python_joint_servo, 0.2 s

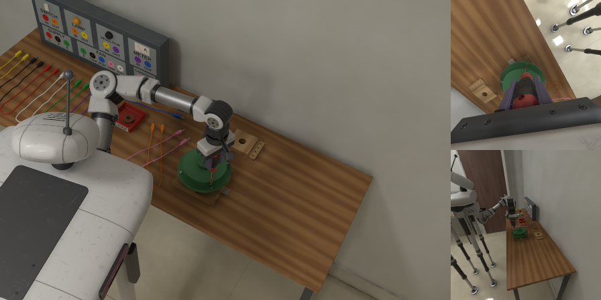R joints -22 112 71 115 62 96 -156, 536 -265 215, 1 0 -100, -85 53 -1, 33. Torso joints 553. Base. Camera -461 -525 1569, 61 14 -78, 32 -94 8
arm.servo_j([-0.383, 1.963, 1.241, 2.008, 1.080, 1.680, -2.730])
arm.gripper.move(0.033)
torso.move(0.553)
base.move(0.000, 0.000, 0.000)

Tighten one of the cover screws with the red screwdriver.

arm.servo_j([-0.365, 1.903, 1.219, 2.017, 1.120, 1.723, -2.357])
arm.gripper.move(0.001)
